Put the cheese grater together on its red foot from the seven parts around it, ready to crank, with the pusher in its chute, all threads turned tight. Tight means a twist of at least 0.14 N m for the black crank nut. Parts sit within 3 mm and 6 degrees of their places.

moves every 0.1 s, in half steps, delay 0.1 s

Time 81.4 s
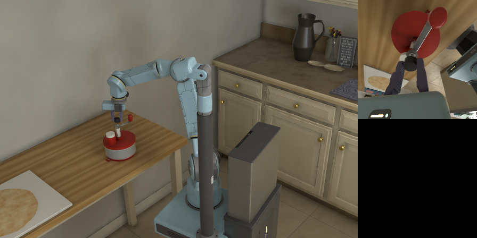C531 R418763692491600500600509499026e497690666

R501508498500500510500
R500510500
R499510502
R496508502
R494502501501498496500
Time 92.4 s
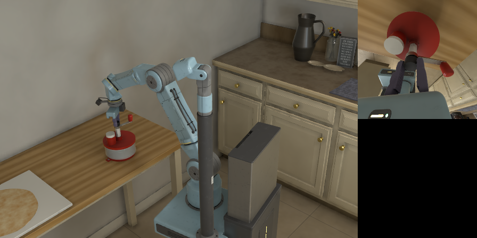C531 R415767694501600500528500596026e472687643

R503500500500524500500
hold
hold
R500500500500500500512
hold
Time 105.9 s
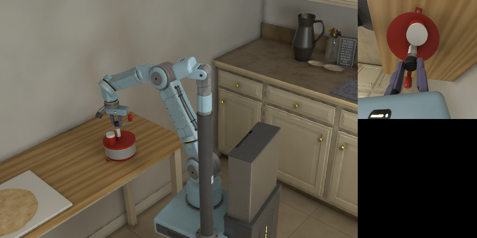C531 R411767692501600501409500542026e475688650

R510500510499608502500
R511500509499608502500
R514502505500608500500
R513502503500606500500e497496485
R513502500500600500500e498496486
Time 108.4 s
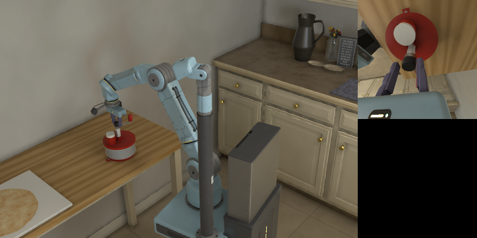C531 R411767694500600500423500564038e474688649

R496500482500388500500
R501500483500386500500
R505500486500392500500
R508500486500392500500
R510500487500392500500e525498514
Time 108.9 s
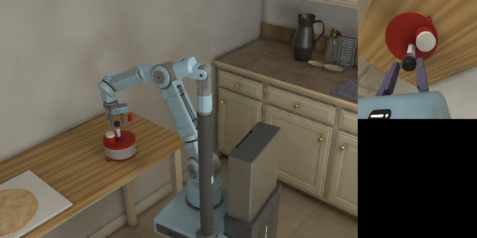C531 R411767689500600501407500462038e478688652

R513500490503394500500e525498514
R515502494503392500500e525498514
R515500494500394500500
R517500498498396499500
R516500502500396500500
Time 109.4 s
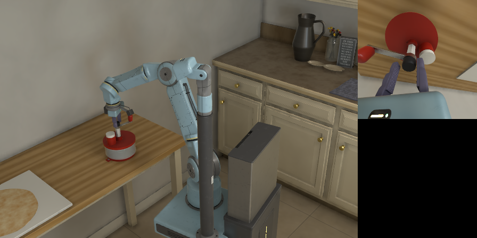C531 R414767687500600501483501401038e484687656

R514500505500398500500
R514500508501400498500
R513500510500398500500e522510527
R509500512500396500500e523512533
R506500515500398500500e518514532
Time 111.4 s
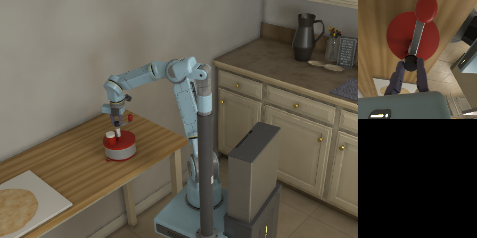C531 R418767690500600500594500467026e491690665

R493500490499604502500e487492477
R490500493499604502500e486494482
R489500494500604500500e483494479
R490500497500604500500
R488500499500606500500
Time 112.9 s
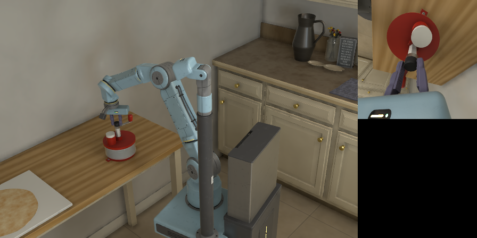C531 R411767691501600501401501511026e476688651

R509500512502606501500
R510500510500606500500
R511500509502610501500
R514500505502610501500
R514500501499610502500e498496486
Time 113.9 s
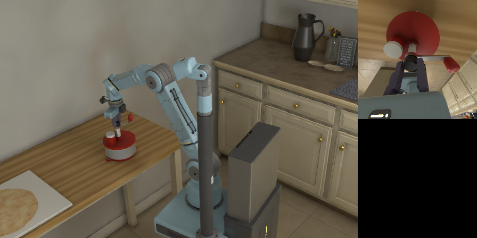C531 R416767694500600500547499588027e472686642

R500500500500504500500
hold
hold
R500500500500502500514
hold
hold
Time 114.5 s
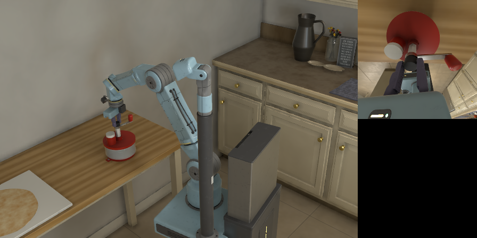C531 R416767694500600500550499587027e472686642

hold
R500496503
R504486505
R505472506
R503454502500500503500
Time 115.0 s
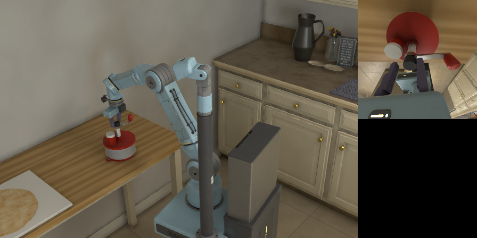C531 R416766695501600500551499586041e472686642

R502442497504500505519
R509436492507500510500
R514440488509500517500
R517450485513500523500
R518456483515500527500
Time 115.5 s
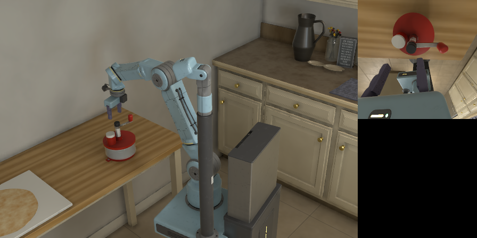C531 R418751694492600505551500586060e480681636

R515464484515500524500
R514470488513500520500
R510478490509500515500
R506486495505500509500
hold
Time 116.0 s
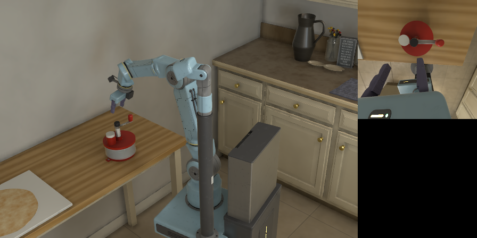C531 R422742690474595517551499586060e494675626

hold
R500500500
hold
hold
hold
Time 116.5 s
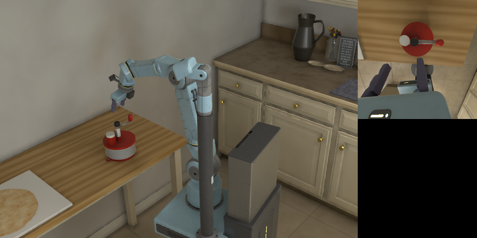C531 R423741690471594518551499586060e495675625

hold
hold
hold
hold
hold
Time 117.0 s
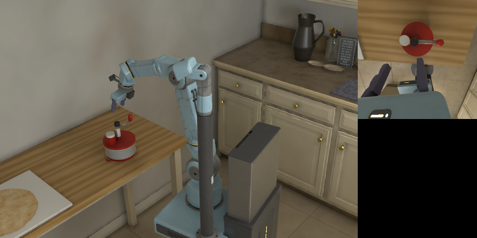C531 R423741690471594518551499586060e495675625

done
